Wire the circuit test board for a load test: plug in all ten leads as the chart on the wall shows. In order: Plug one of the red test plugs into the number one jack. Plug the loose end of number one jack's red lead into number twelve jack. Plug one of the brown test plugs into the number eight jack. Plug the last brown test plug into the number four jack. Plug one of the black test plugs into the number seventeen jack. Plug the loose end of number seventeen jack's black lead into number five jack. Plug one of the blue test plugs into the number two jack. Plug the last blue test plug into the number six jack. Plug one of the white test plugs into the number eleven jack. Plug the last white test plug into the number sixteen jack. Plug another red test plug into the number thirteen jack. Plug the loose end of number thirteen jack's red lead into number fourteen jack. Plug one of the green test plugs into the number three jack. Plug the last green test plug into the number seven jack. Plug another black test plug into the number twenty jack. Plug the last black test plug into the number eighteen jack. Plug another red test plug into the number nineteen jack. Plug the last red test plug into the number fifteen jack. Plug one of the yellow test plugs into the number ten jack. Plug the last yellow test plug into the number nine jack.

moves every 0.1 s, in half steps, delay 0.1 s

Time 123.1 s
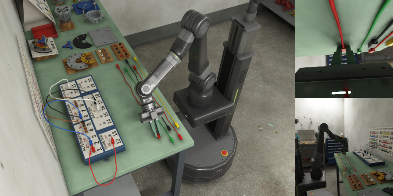C548 R510785448530570436591500542011e552682525

hold
R497466501
R491430500503498503500
R478410501506488516500
R465410499511478529500
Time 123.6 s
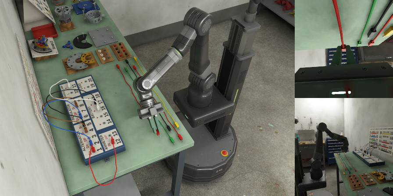C548 R508772448528573438589504545011e557680529

R457422498514472537500
R457434498514470542500
R456444495516470542500
R454446494516470542500
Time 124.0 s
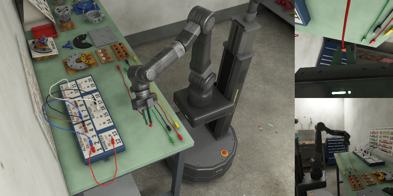C548 R498757447516587453573522565011e560680529

R452452495516468542500
R449456496516468542500
R446464497516468542500
R444472497515468544500
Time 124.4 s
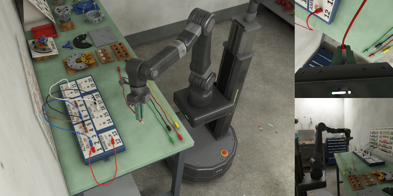C548 R487747446497594466545532583011e559680526

R443480496515470544500
R444484497516470542500
R444490498516470542500
R444492498515468544500
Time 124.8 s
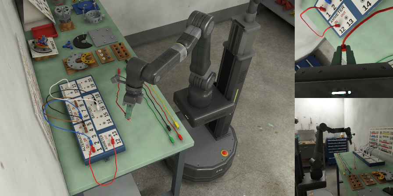C548 R474744445473593474513531594011e557681522

R446494497515468544500
R446498497516470542500
R448506498516470542500
R452516500515468544500
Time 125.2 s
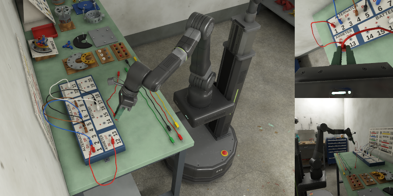C548 R461744444451583475481518597011e557682521

R460540501513470543500
R469564501513472539500
R483582499509482524500
R496588500502492510500
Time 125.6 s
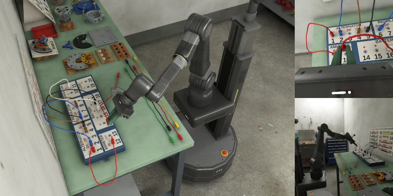C548 R454757443435571471460500592011e554683519

R501570503
R501546503500500500500
R501526503
R502514501
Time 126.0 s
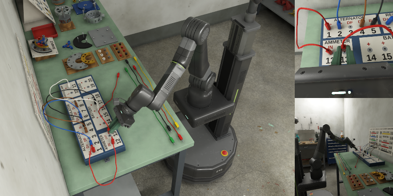C548 R454769443435570471459500591011e551684515

R501508503
R501506503
R499506502
hold
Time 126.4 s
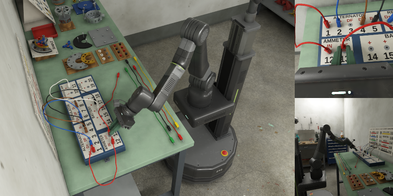C548 R454770443435570471459500591011e550685515

hold
R500508500
R498516499501500498500
R497522501
R496520500
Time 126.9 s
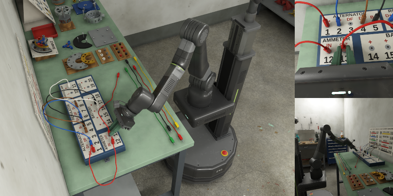C548 R454772443435570471459500591011e550685514

R496526500502500496500
R495530498
R495528498
hold
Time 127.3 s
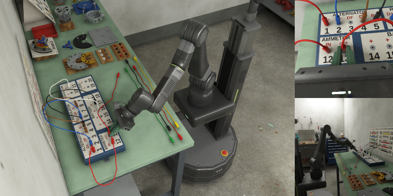C548 R454773443435570471459500591011e549686514

hold
R497512501501500498500
R499502502500500500510
R499500502500500500508
hold
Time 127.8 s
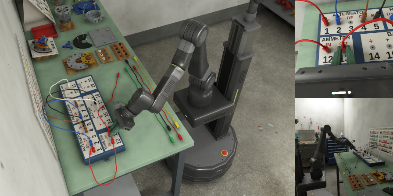C548 R454773443435570471459500591011e549685514

R500498500
hold
hold
R505494504
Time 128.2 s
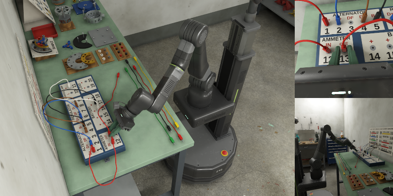C548 R454773443435570471459500591019e549685514

R521472512
R541448521
R554428536503500499500
R556420552507498494500
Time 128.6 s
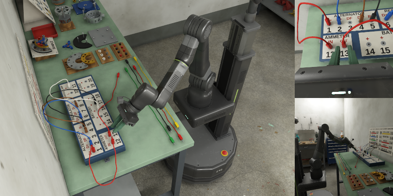C548 R462763448435570471459499591019e558681522

R541430574518492484500
R521450593530486474500
R503472600535482466500
R491484601537480462500
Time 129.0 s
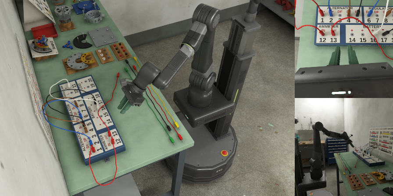C548 R467752466451585481450490586019e565678534

R483492600539480463500
R478496600538480465500
R478498602538480465500
R477496604538480465500
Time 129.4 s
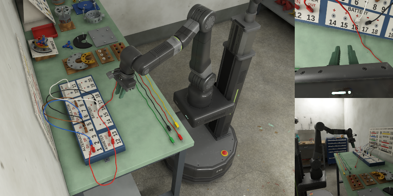C548 R463750488477597500433484573019e557680531

R475496603540480465500
R475496603540480465500
R476496601541482464500
R476498601540482465500
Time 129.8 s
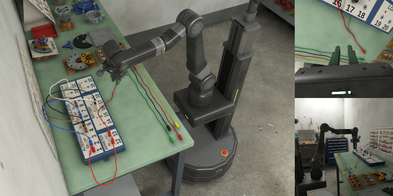C548 R458749510501596527419485557019e543684527

R476504601540480465500
R477510599540480465500
R479534589538482465500
R485560577536482468500
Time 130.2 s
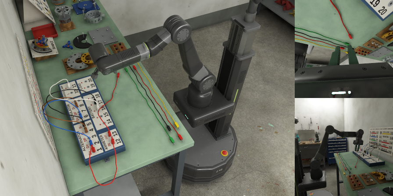C548 R453753530519582554409494541019e529690524

R491582553528486478500
R498592532517492486500
R501580516
R503560508503498499500
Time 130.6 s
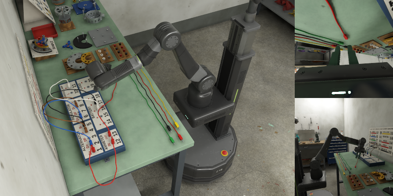C548 R452771538524571566406500534019e520696521

R503530503
R502508501
hold
hold
R507504527500490500500
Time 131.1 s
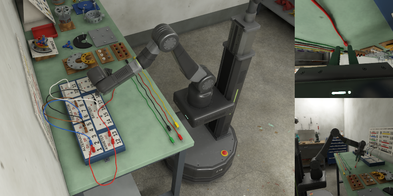C548 R452775539524571567406500534019e519697521

R514510555500480500500
R519518568499474502500
R518526566499472502500
R511530544500482500500
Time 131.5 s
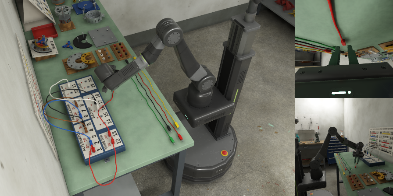C548 R456780552511571570401500516019e526691527

R506530520
R502522505500498500500
R502510501
hold
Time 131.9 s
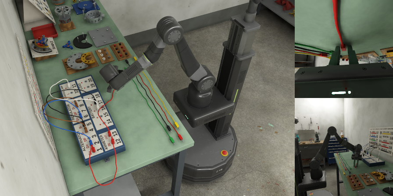C548 R456784555509571570401500513019e525692527

hold
R502500501500500500481
hold
hold
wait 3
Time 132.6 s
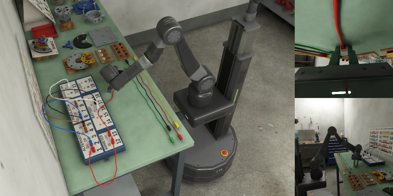C548 R456785555509571570401500513011e525692527

hold
hold
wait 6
R502466495
R502430486497502501500
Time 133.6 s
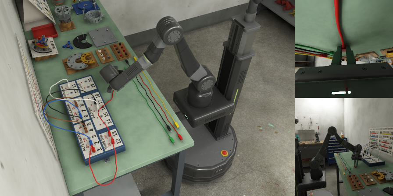C548 R456782554509571570401500513011e526691528

R501410463490506507500
R499408440483510512500
R496412426473516521500
R496422421463522527500
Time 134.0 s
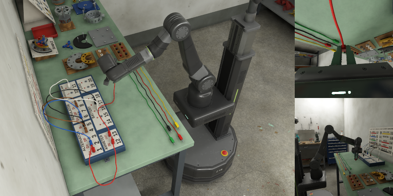C548 R455763542507580560402493521011e535686529

R497428420461524528500
R496432417460524530500
R498442413460524530500
R499452411460524530500
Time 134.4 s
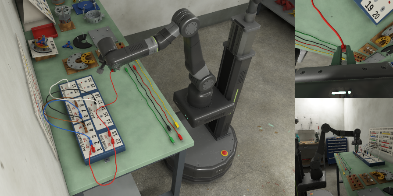C548 R454748524495594533411481542011e545683531

R498464409458524529500
R499472407458524529500
R501482406460524530500
R501488406460524530500
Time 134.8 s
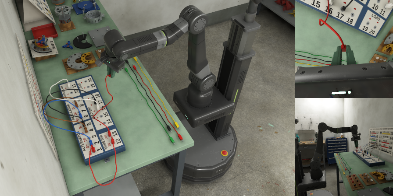C548 R454742503477597506426478564011e553680533

R503490407460524530500
R503492407460522530500
R503494407459522532500
R503496407459524532500
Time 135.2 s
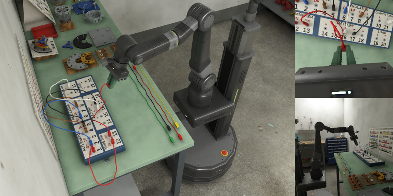C548 R454740482455588484444486581011e561679535

R497508406460524530500
R489526409463520527500
R474560436474512519500
R465590466486506511500
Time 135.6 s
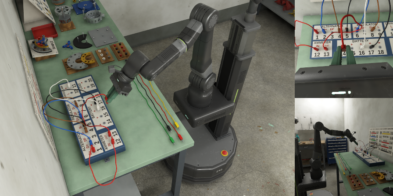C548 R451746464436572472458499591011e561679531

R468602488
R480596495499500502500
R493572501
R499548502
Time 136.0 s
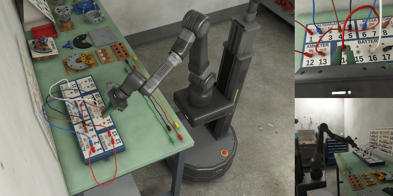C548 R446765462434570471460500591011e552682524

R501526503
R501516503
R501508503
R500508500
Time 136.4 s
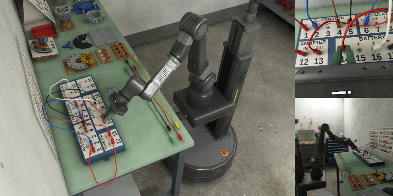C548 R446770462434570471459500591011e550683523

R500506500
hold
hold
R500510500
R500518500501500498500
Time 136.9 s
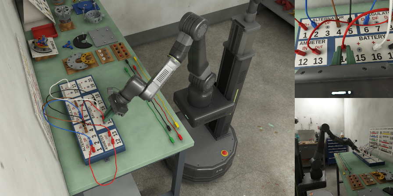C548 R446770462434569471459500591011e550683522

R498522499
R498520499502500496500
R496526498
R496532498
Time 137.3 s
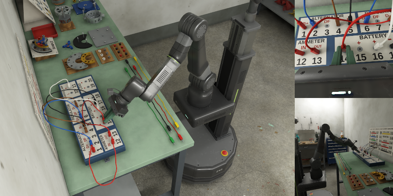C548 R446772462434570471459500591011e548683521

hold
hold
R500512500501500498500
R502502501500500500510
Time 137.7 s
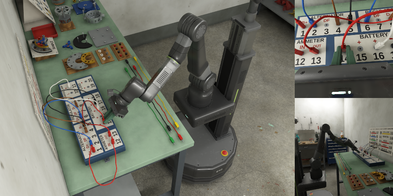C548 R446773462434570471459500591011e548684521

R502500501500500500508
hold
hold
R505494504
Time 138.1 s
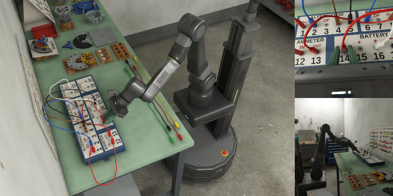C548 R446773462434570471459500591021e548684522

R523472513
R544446520499500497500
R562426524497506492500
R571424522494514484500
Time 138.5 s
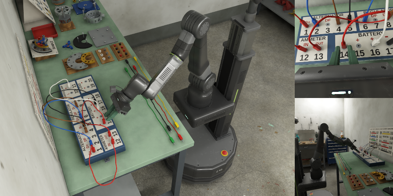C548 R452765465435570471460501592019e558680529

R569440516488522473500
R563458507484528462500
R558472498482532457500
R558480493482532457500
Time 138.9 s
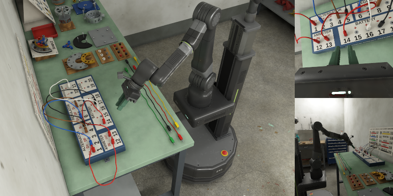C548 R467753467447581474479517596019e567678537

R559488492482532457500
R560494490482532457500
R559500487484532458500
R557504486484532458500
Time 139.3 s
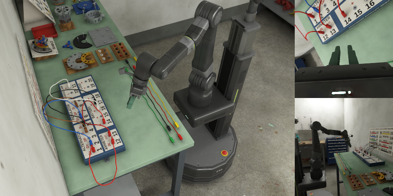C548 R480751465468591473510532594019e568678538

R556508488482532457500
R553510489482532457500
R553512489482532457500
R551514488482532457500
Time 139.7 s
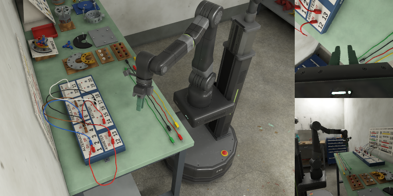C548 R492753462491593466544535583019e568678538

R551516490483532459500
R551518490483532459500
R551520490482532457500
R548522491482532457500
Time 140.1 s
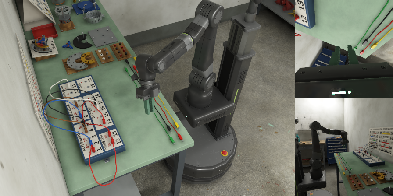C548 R503757459510588453572526564019e569677540

R548522491482530459500
R549526489483530461500
R555542486487526466500
R556556484488520473500
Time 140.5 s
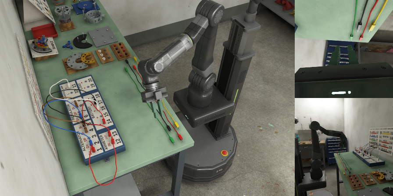C548 R514763457523576438590508542019e570677541

R540560485493512486500
R521552488
R508530493
hold
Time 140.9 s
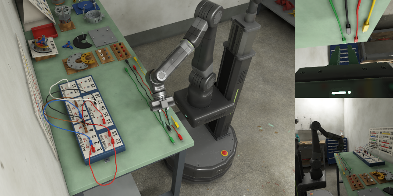C548 R522775453525571434594500535019e567678538

hold
hold
hold
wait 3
R507506479500494500500
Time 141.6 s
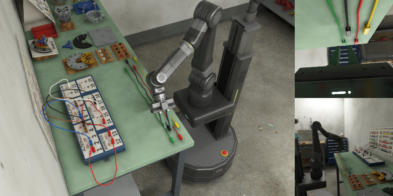C548 R522775453525571434593500536019e567678538

R515514456500490500500
R519524449500490500500
R521528455500490500500
R514530469498492499500
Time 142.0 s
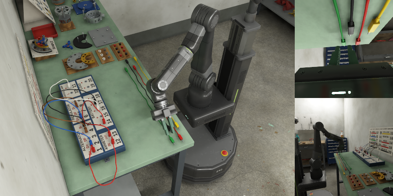C548 R525780443530571436590500543019e562679530

R506528487
R501518498500500500500
R502508501
hold
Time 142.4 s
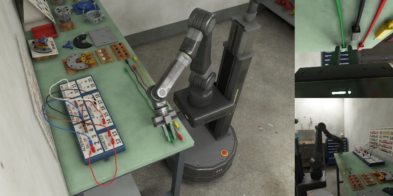C548 R526785441531571436590500544019e560680526

hold
R499500502500500500481
hold
hold
hold
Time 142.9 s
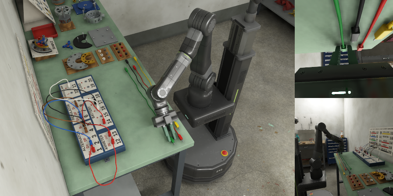C548 R526785442531571437590500544011e559680526

hold
hold
R496464500
R485426500501498503500
R461408504503492512500
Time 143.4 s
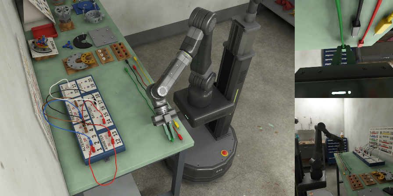C548 R525777441531571437590501544011e562679530

R435410503508484521500
R419418500512476532500
R415430499514470542500
R417438499517468545500
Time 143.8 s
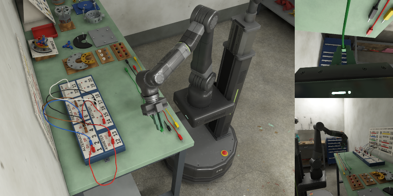C548 R508759442523582448579516560011e562679530

R417442499517468545500
R413450498516468547500
R410458499516468547500
R410470499515468544500
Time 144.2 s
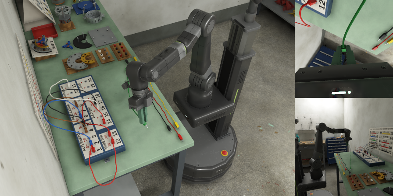C548 R489748441503593463553530579011e557681524

R410480499515468544500
R409486498516468547500
R410490499516468547500
R410492499516468547500
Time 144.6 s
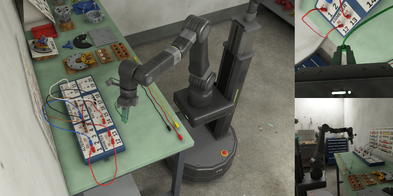C548 R469744441479594472521532592011e551684517

R412494500517468545500
R415496499515466544500
R414496500514466546500
R416498501516468547500
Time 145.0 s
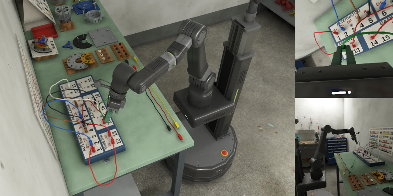C548 R449743440455586475487521597011e547686513

R419506500514468546500
R425536501514470542500
R435568503512474536500
R462590502507484523500
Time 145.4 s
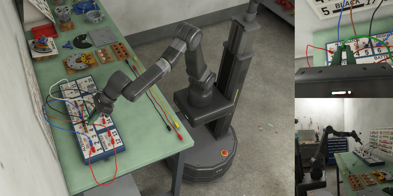C548 R432751440436572472462502592011e541689510

R488596503502494510500
R502578501
R504552502
R503528503
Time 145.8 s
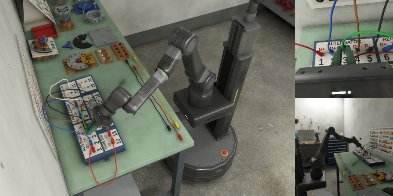C548 R430767440434569471459499591011e537692507

R501516503
R500510500
R500508500
hold
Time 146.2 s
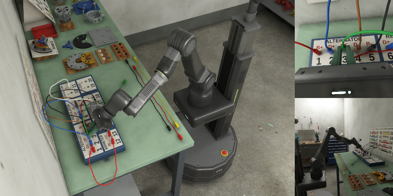C548 R430770440434570471460500591011e537692507

hold
hold
R499508502
R497514501
R496518500499500497500
